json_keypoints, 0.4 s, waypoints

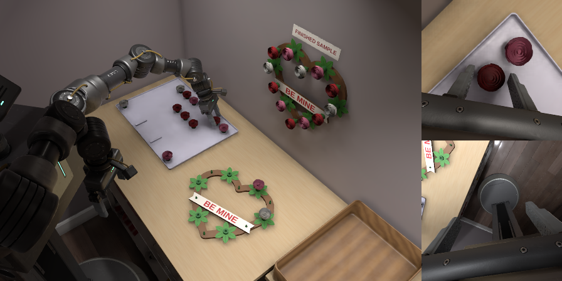R 317 21 418, 0 0 -100, 0 -100 0, 110. L 435 750 39, 34 -4 -94, -12 -99 0, 57. Base. Camera 700 -454 1190, -16 67 -72, 98 22 -2
{"right": {"points": [316.6, 21.4, 538.3, 316.7, 86.4, 418.3, 316.6, -43.6, 418.3]}, "left": {"points": [394.5, 755.7, 152.2, 430.7, 712.1, 39.6, 439.8, 788.7, 39.2]}, "base": [0.0, 0.0, 0.000]}

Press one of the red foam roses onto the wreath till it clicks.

{"right": {"points": [316.2, 21.2, 538.3, 316.3, 86.2, 418.4, 316.2, -43.8, 418.3]}, "left": {"points": [394.1, 756.1, 144.4, 431.2, 722.0, 31.7, 438.1, 779.7, 31.4]}}
